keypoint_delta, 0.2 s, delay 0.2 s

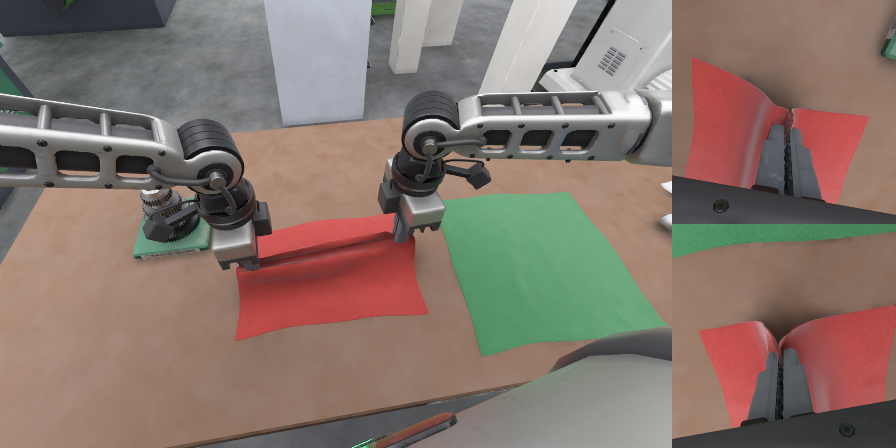R 108 424 311, 0 100 0, 21 0 -98, 3. L -133 424 258, 0 100 0, -21 0 98, 3. Base. Head -19 52. Camera 1331, 0 79 61, 100 0 0

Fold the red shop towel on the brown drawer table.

R487443561501500504503500495 L486443561499500503501500494 B500500500 E500500
